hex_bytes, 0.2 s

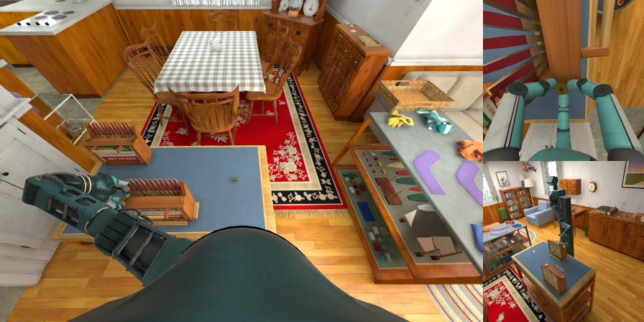R -474 627 270, 0 100 6, -58 4 -82, 19, tips 0 -22 151, 14 8 151, -13 8 152. Base. Camera 1692, 0 81 59, 100 0 0

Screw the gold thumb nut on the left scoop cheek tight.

7F98047FE7FF7F0AD4F8E8007C281385182982879D83A83D800800800
